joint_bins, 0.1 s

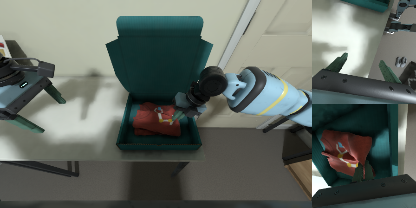R joints 114 40 -80 112 91 -75 70, 483 -86 46, -1 38 -93, 0 -93 -38, 6. L joints 137 68 -80 124 105 -105 -31, 413 313 175, 1 0 -100, -100 0 -1, 93. Torso joints 276. Base. Head 0 49. Camera 231 0 424, 66 0 -75, 0 -100 0

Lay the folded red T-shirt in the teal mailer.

128 128 128 128 128 128 128 14 128 128 128 128 128 128 128 217 128 128 128 128 128 128
